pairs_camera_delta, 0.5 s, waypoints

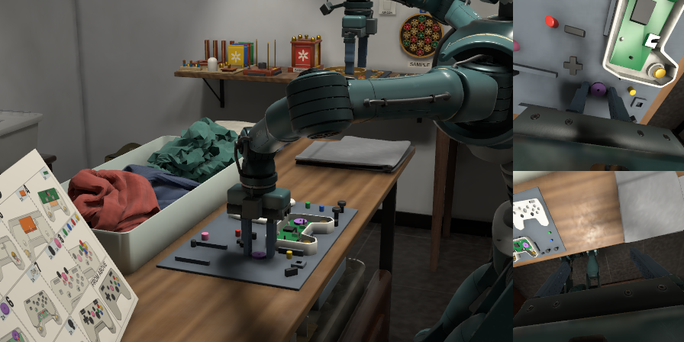R 240 -253 1706, 1 96 29, 37 -27 89, 110. L 5 149 1345, 1 96 29, 93 10 -35, 35. Base. Camera 1381, -1 -96 -29

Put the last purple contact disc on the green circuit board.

R: position x=+1 y=+0 z=+0 rotation rx=+0.2 ry=+0.0 rz=+0.1 | L: position x=+1 y=+1 z=+1 rotation rx=+0.0 ry=+0.0 rz=+0.1 grip=-12 | base forward=+0 left=+0 turn_left=+0.0
